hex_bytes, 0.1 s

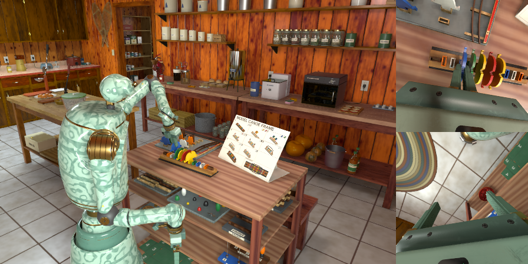R -97 951 1052, 0 100 0, -15 0 99, 110. L -132 647 1594, 20 94 27, 80 0 -60, 6. Base. Camera 1569, 0 34 94, 100 0 0

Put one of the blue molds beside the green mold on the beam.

8008008008008008000008017FC816800800800FFB800800800
